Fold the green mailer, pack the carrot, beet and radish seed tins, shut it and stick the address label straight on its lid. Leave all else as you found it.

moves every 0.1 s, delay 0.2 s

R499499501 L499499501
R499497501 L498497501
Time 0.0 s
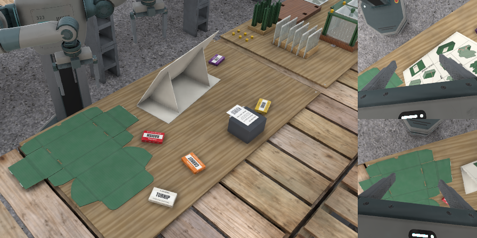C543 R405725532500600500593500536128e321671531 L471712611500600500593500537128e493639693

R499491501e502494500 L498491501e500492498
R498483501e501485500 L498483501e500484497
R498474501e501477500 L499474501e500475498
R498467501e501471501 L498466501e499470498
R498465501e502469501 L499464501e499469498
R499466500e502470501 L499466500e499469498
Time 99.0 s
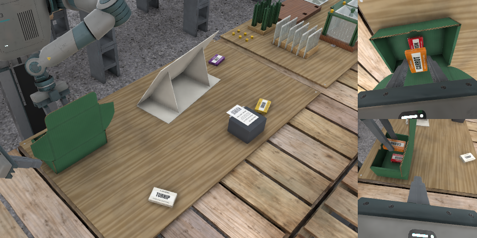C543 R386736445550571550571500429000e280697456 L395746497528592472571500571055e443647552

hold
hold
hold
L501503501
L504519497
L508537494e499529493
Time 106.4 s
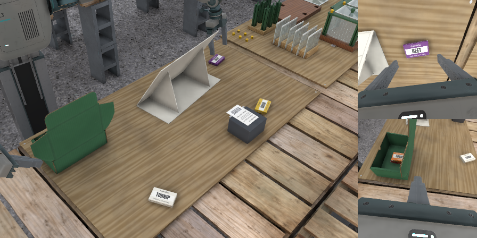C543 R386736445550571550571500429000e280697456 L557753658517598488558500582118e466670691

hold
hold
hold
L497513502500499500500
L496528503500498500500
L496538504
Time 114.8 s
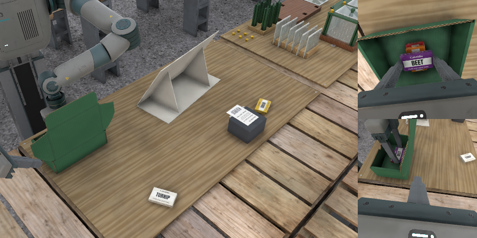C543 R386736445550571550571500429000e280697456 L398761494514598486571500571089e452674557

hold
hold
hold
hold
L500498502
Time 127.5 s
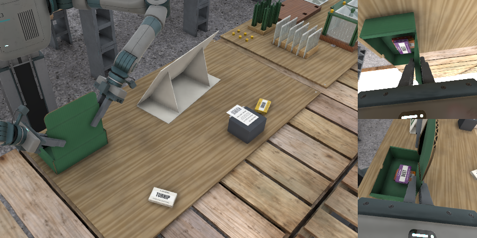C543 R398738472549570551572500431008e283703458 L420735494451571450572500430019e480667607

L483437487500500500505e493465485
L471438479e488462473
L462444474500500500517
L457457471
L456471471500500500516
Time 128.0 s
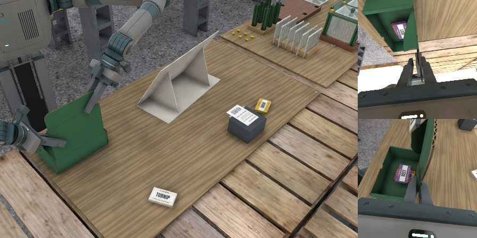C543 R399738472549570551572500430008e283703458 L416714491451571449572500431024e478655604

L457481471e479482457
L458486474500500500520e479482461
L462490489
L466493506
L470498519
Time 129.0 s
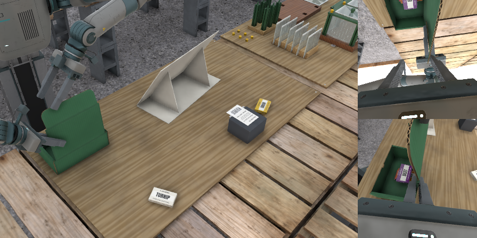C543 R398738472549571551572499431008e283703458 L389701483452571449572500431077e468639587

L485523514
L488526512
L491528509
L495530507
L498528504e501514493
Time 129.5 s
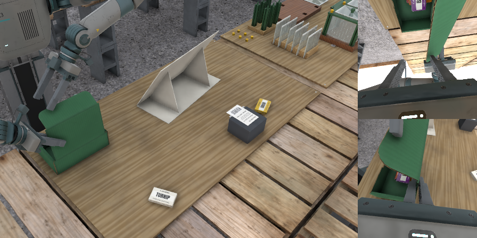C543 R398738472549571551572499431008e283703458 L383708489452571448572499431076e468637587

R500500501500501500500 L500526502
R498501503496501496500 L500522502500500499500
R496501505492501492500 L498518504498500497500
R493502507487501487500 L494518508497500495500
R491503509484500484500 L489519513495500494500
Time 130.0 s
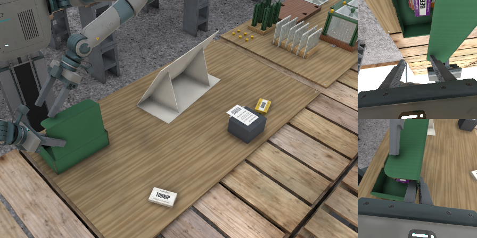C543 R398738472550571550572499431008e283703458 L382717490451570449572499430076e468641585

R489504511483500482500 L486523516494500493500
R489505511482499482500 L485525517492500492500
R489506511482499482500 L485527516491499491500
R489507511482499482500 L486528515491499491500
R489508510482499482500 L487529513491499491500e500550490
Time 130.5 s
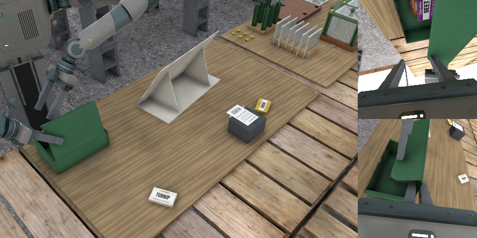C543 R396739475565567536568471433008e269707460 L378725494456571444571489430076e469648583

R489509510482499482500 L488529511491499491500e498546489
R489510509482499483500e476510512 L492528507491500491500e496544490
R490510509482499483500e468516517 L496527504491500491485e496541492
R490511509482499483500e470519519 L500524500491500491500
R491512509482500482500e471522522 L502522499491500490470
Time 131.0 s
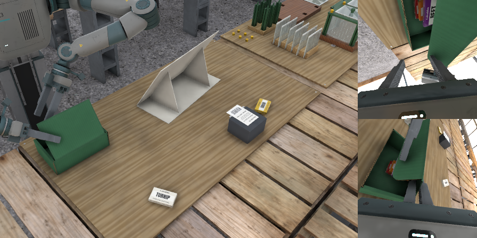C543 R393741478580556521557439444008e254713466 L373735500465568436569472433075e469666580

R491512509483499483500e475521522 L504520497491499491500
R492512509484499484500e478521521 L505518496491499491481
R493512508485499485500e481520521 L507513494492499493500
R494511507486499486500e485520520 L506510495494499494481
R495512507485500485500e487520520 L504508498495500496500
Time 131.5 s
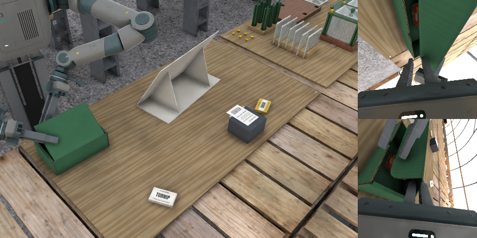C543 R390745480592539509539416461008e243721474 L373744499472564429565457437019e467679578

R496512506486500486500e490519519 L500509501497500497500
R496510506489500489500e493513513 L499507502
Re496507507
L500500501
hold
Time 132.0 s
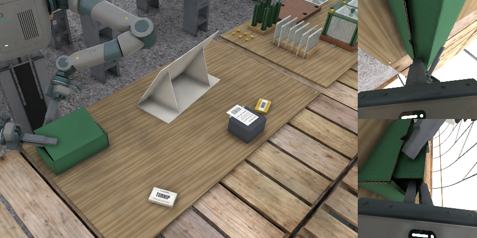C543 R389749481598522503522405479008e238729482 L374749499476562425562451439000e466685578

hold
hold
hold
L500494503
L500490507
L501482513501499500500
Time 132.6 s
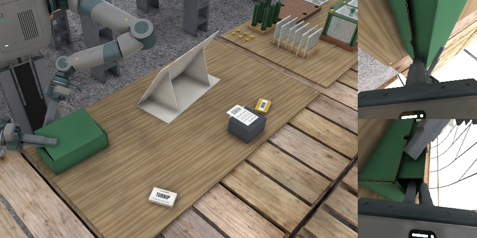C543 R389749481598520503520404481008e238729482 L373749499476562425562451439000e466686577

L504475518504498500500
L510468519508497500500
L512467519512496501500
L514472512511496501500
L513481506509497501500
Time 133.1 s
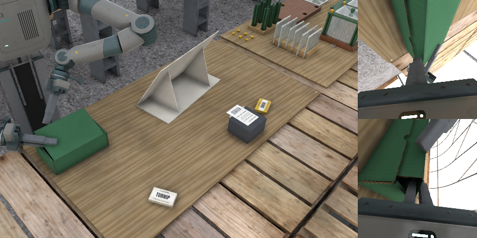C543 R388750482598520503520404482008e238729482 L374743503477564427563453438000e468680578

L515489495508498500500e501465503
L518494486507498500500e499467501
L520497481507498500500e498470500
L520499480507498500500
L515501485
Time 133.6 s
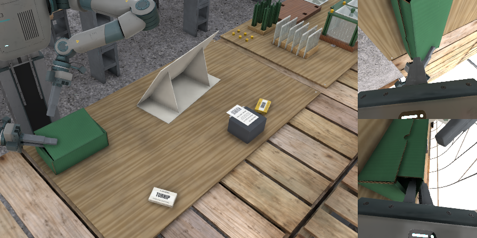C543 R388750482598520503520404482008e238729482 L380736504479573435566461436000e469664580

L509502491503499500500
L504505497
L500507501501499500500
L498509503
L497510504
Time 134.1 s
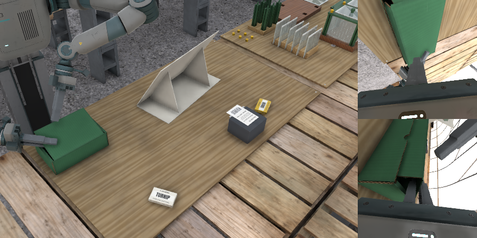C543 R388750482598520503520404482008e238729482 L385736498480577439567465435000e468658579

L497509504
R499501501501500500516 L497507504
L498505504
hold
hold
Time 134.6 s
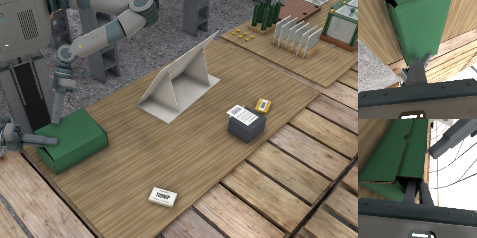C543 R389748482598519503519404482022e238729482 L384740499481577439568466435000e468661578

R498505502 L499500502
R499502501
R498499501
R493498500
R486496500
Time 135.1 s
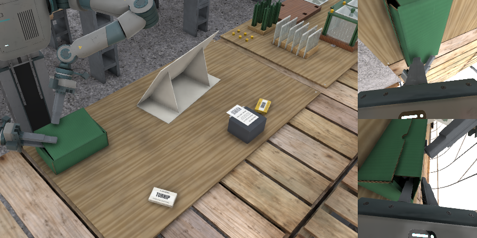C543 R389749482598520504520404482022e238728481 L384741500481577439568465435000e468662578

R476495500
R467493500
R459491499
R453489498
R451488499
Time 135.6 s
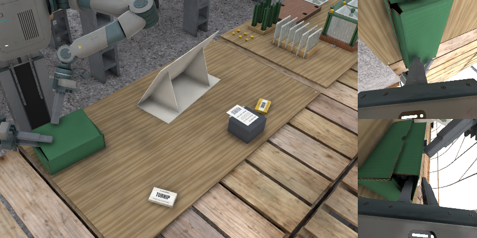C543 R383748482598520503520404481024e233725482 L384741500481577439568466435000e468662578

R453488500 L500500501500500500500
R461490501
R471493501 L500500501
R483496502
R492497501
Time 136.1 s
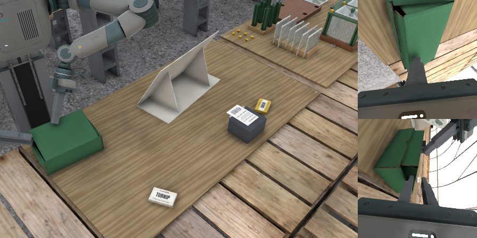C543 R365744480598520503520404481024e217709483 L384741500481577440568466435000e468662578

hold
hold
hold
R500499502
L500501501500502500500
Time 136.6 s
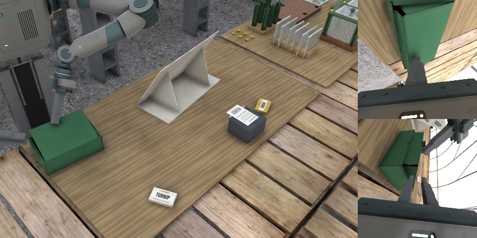C543 R361743480598520503520404481024e214704483 L384741500480577440568466435000e468662578

L495505500500510500500
L491510500500517500500
L490514501500516500500
L492516503499511500500
L495517504
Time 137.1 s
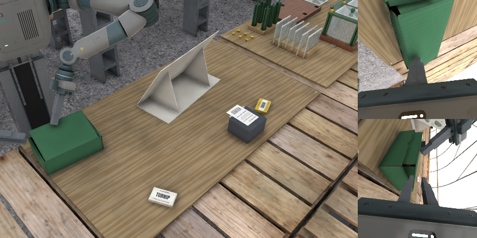C543 R361743480598520503520404481024e214704483 L382743500474578442561466428000e468661579

L496517504
L498516504e500511498
L498514503e500510498
L499511503e499508498
L499509503
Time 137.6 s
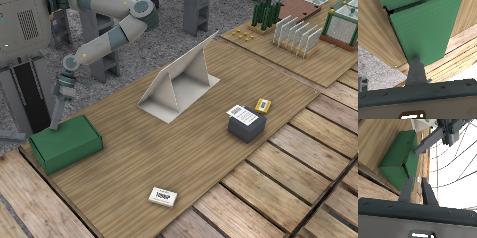C543 R361743480598520503520404481024e214704483 L381749500471577443555465424000e468666578

L500506502
hold
hold
L500501502
hold
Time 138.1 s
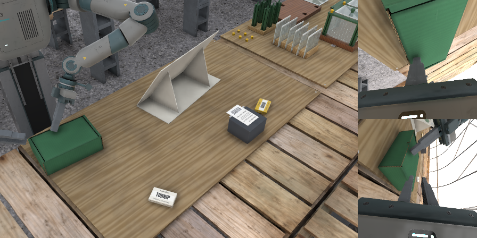C543 R361743480598520503520404481024e214704483 L380752500471577443555465424000e468668578

hold
R518495486 L500495502
R537491471501501499500 L500488502501501501500
R554487457501502499500 L498471503502503503500
R560485452502503500500 L496456504503507506510
R551486458 L494455505504509508508
R539489469501502500500 L493464506504509509500
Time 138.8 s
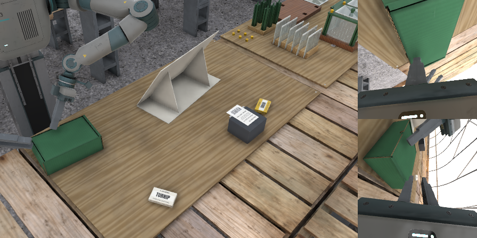C543 R372741472598519503519404479024e222704478 L380748501469577445555467423000e468665579

R528492478 L492475506504509509500
R522494482 L493481505504508508500
R521494484500501500500 L493485506504509508500e484454495
R520495484 L494485505504508508500e482455494
R522495485501502500503 L496485502503507508504e488470497
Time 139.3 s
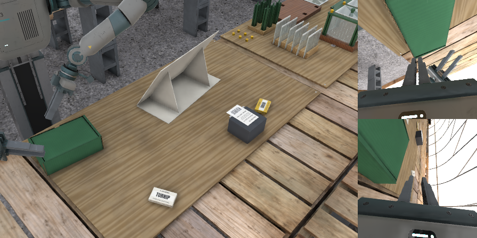C543 R385738460598518501518404478024e237702468 L377736503454576454548477415006e467646581

R524495484 L495483501503507508500e502498505
R527496484 L494483502503508509500e515528511
R529496483501501500500 L492483506504510510500e523550515
R530497483 L492482508504511511500
R538499480501502500500 L492481508504511511500
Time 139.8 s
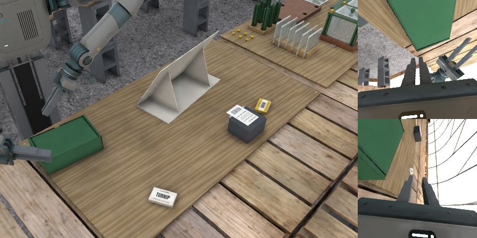C543 R394736453598518500518404476027e246701464 L375730503442573463541486410010e464637581

R551501475501503500500 L491481508504512511503
R565505473502503500500 L492484506504510510500
R574508473502504500500 L495489504
R579513476502504500500
R580516480502504500503
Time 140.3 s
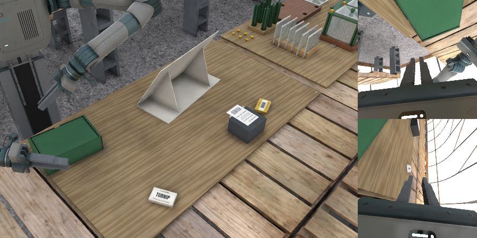C543 R412737444598518498517405474027e263699459 L372724505429566476529497404013e471655585

R580517482502504500500
R580518483502504499500
R572516485502504500500
R558513488
R539508492501503500500
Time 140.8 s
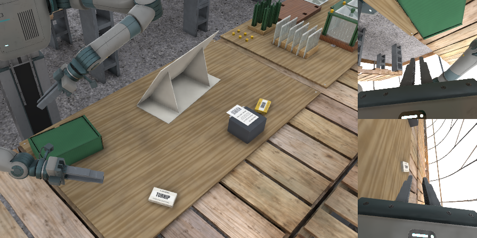C543 R443744435598517495515406470030e296700458 L372723505427564478527498404013e472659586

R521503496
hold
hold
hold
hold
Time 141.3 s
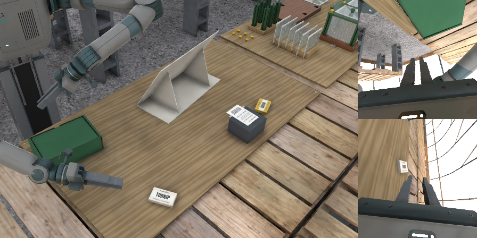C543 R456747433598517493514406469030e316699463 L372723506427564478527498404013e472659586

hold
hold
R498498502
R497498502
hold
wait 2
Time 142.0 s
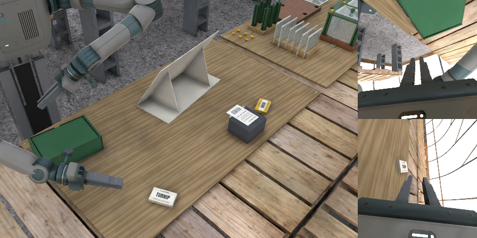C543 R456747433598517493514406469030e316700463 L372723505427564478528498404013e472659586

hold
B501503504
B502514515
L500499501 B504528530
B506542544
B507553556
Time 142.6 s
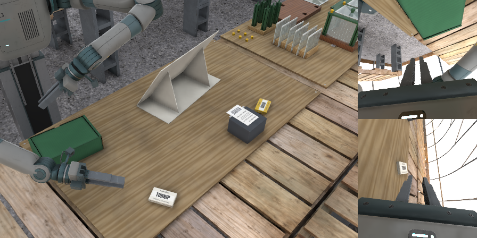C543 R459747435598517494514406469030e320700464 L375723507427565477529498404013e474659589

R503499505 B508560564
B507561566
B507558563
B506551556
B505541546
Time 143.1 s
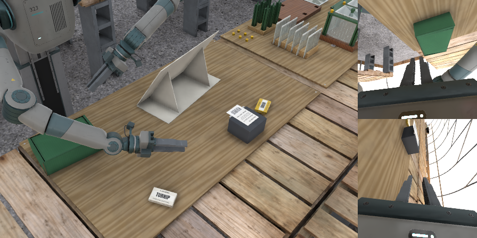C543 R516747483597517514521406473030e372700482 L419723536433564462548498412013e498659636

B504527531
B502513515
hold
hold
hold
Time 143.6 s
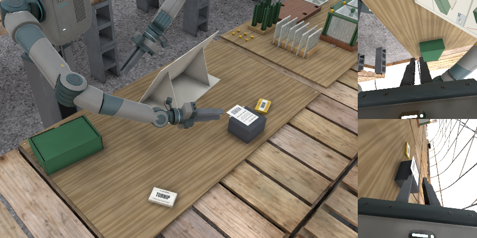C543 R548747523595517527524406476030e405700501 L444723561439564453560498420013e508658670

hold
hold
hold
hold
hold
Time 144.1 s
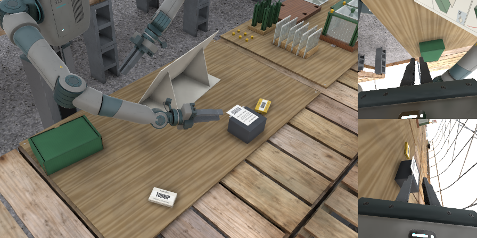C543 R547747522595517528524406476030e405700501 L443723560439564453560498420013e508659670

hold
hold
hold
R502506517
R505513532
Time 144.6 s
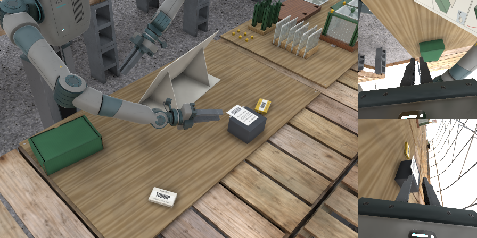C543 R547747521595517527524406476030e405700501 L443723560439564453559498420013e508659670

R508516539
R510514534
R517508525
R523504518
R525501514
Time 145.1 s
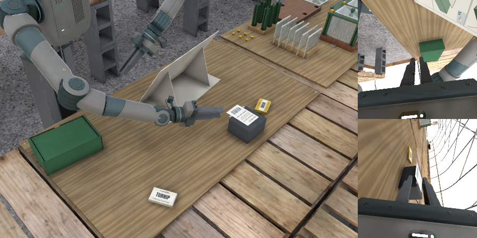C543 R549751531595517528524406476030e407706505 L443723560439564453560498420013e508659670

R523499510
R517498506
R511497504
R505497502500500500500
R501497502500500500470
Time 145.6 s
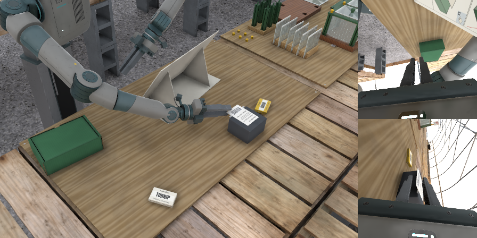C543 R558752536595517528524406476030e416705515 L443723560439564453560498420013e508659670

hold
hold
hold
hold
R497504502
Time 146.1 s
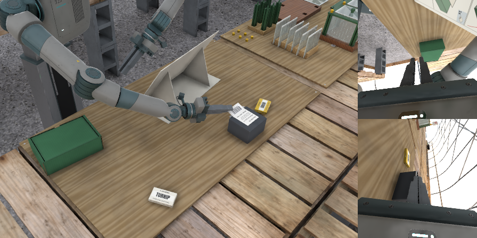C543 R560750536595516528523406476000e419704517 L443723560439564453559498420013e508659670

R497503502
R497500502
R497495502
R497487502
R497479502
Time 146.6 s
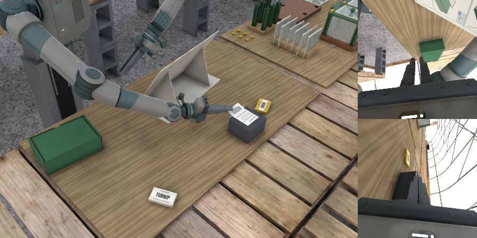C543 R560750536595516528523406476000e418704517 L443723560439564453560498420013e508659670

R497470502
R494466499
R481464485
R465465470
R447469461
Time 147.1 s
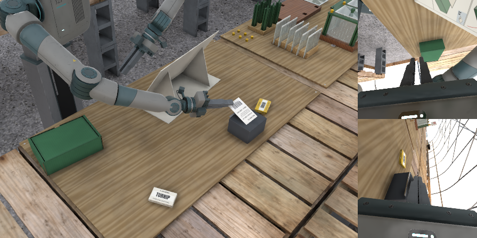C543 R560742536595517528524406476000e417700512 L443723560439564453560498420013e508659670

R435474458
R427481462
R424486465499500499500
R422491469
R421494471499501498500
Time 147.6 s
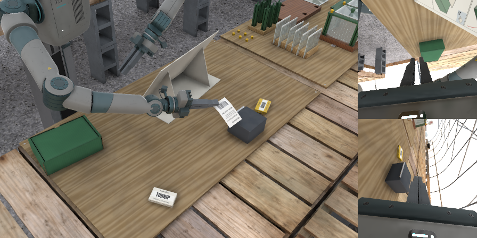C543 R539732521595518527524406476000e397696493 L443723560439564453560498420013e508659670

R419496473499502498500
R418498474499502498500
R418498475498502498500
R418499477498502498500
R418500479498502498500
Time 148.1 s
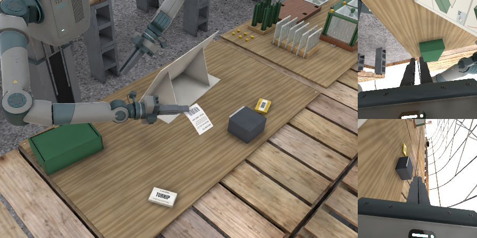C543 R509730509596516524522405476000e365704481 L443723560439564453560498420013e508659670

R418500481499503498500
R418499483499503498500
R417499485499503498500
R417498487498503498500
R416498490498503498500 L499499501
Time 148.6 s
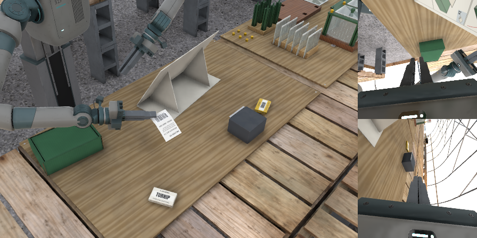C543 R478730500597515520519404478000e333705478 L443723560439564453559498420013e508659670

R417498494 L497500495
R418497497498502498500 L495502488
R418496500498502498500 L491504474
R418496503 L487507461e493505455
R417495506499502499500 L483508451e490507446
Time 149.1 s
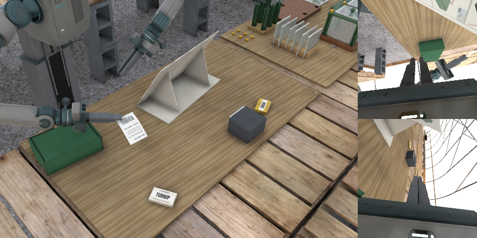C543 R447729496598514516517404479000e302696482 L442724558439564453559498420013e508659669

R417494508499502499500 L481509446e487507442
R416495509499502499500 L481509445e485509443
R416496509 L481509445e482511442
R416499509500501499500 L481508445e480512444
R417504508 L480509445e477513444
